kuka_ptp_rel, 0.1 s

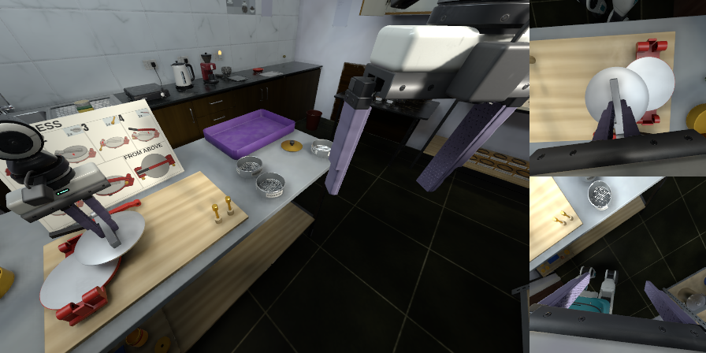R joints 143 44 -104 112 -47 98 -113, 329 -176 314, 0 0 -100, 0 -100 0, 128. L joints 94 73 -91 107 92 -92 -100, 423 383 90, 1 0 -100, -72 69 -1, 16. Torso joints 356. Base. Camera 155 -3 483, 75 -4 -66, -5 -100 0

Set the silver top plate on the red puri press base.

L: PTP_REL {A1 -0.23, A2 3.99, A3 0.48, A4 2.49, A5 0.00, A6 -0.53, A7 -3.45}
L: GRIP(0.4)
